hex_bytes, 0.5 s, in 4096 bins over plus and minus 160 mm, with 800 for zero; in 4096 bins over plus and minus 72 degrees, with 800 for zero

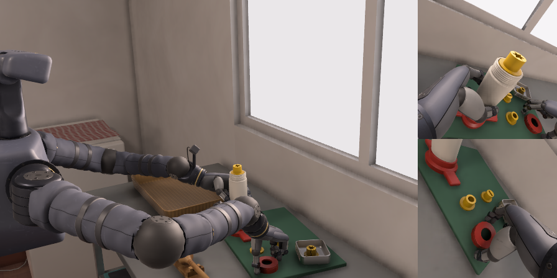R 120 697 1125, 0 100 0, 68 0 74, 73, tips 15 3 125, 23 90 126, 6 91 125, -10 40 66, -21 39 59. L 64 609 1334, 50 50 -71, -82 0 -58, 44, tips 16 -15 124, 24 -72 125, 7 -75 125, -10 -43 56, -22 -42 51. Base. Camera 725, -1 29 96, 100 5 0

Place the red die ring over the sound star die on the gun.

7FE8078078078017DA55E7FF8358008017DD8008017B0800800800800800800800800800800800800800B23800800800800800800800800800800800800800800800800800800
